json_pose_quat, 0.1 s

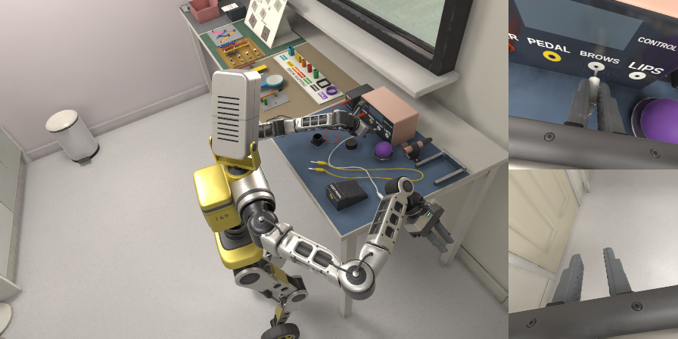R 523 -418 191, 37 -66 -65, -87 -49 0, 27. L 648 221 59, 74 9 -66, 12 -99 0, 11. Base. Camera 15 -810 1153, 6 68 -73, 95 -27 -18
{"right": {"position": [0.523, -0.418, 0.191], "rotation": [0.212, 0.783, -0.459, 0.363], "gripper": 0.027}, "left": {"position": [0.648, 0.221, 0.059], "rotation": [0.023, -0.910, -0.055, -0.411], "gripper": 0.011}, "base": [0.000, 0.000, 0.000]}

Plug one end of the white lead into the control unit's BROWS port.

{"left": {"position": [0.650, 0.222, 0.059], "gripper": 0.000}}
